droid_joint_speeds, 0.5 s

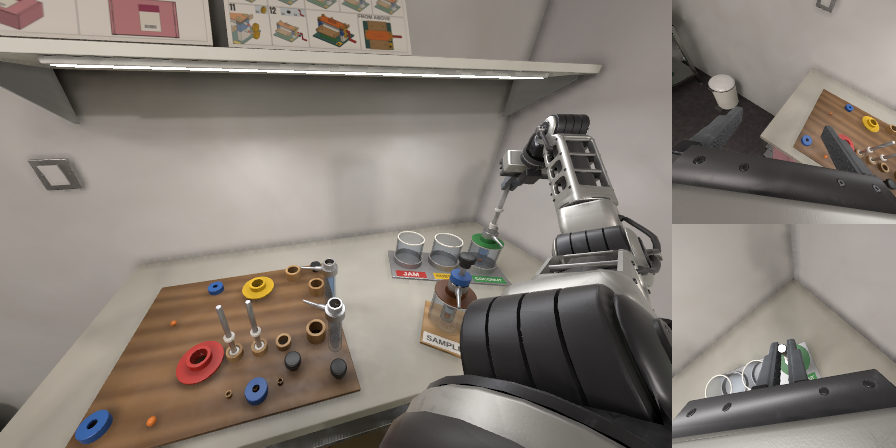R joints 136 108 -82 59 -135 83 0, 149 -862 1159, 28 -58 -77, -90 -43 0, 10. L joints 131 81 -118 139 -123 56 59, 450 247 1169, 82 -17 -54, -20 -98 1, 110. Torso joints 471. Base. Head -48 29. Camera 101 -67 1371, 59 -65 -48, -74 -67 0

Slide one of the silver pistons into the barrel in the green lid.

[-0.01, 0.12, -0.16, 0.06, 0.09, -0.14, 0.06, 1.00, 0.00, -0.01, 0.00, 0.00, 0.00, 0.00, 0.01, 0.00, 0.000, 0.000, 0.000, 0.000, 0.00, 0.00]
